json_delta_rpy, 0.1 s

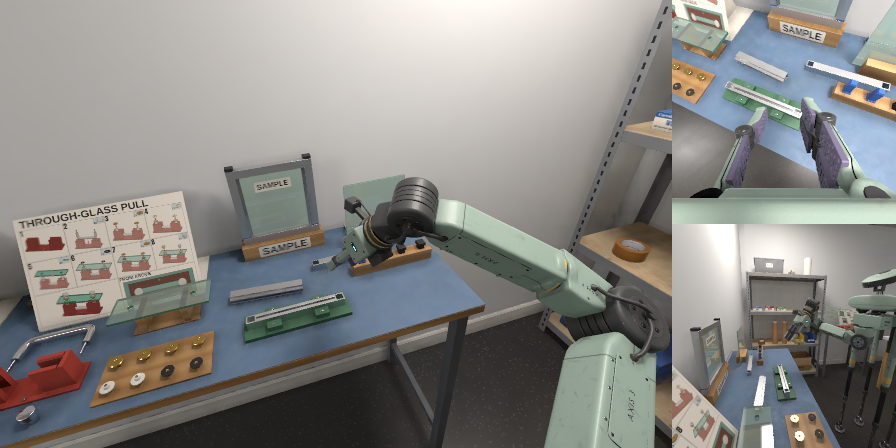R 733 -46 203, 64 20 -74, 23 -97 -7, 43. Base. Camera 251 178 616, 78 -35 -52, -45 -89 -8

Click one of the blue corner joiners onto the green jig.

{"arm": {"position": {"x": 14.6, "y": -16.1, "z": -4.6}, "rotation": {"roll": -0.7, "pitch": 0.6, "yaw": -3.7}}}
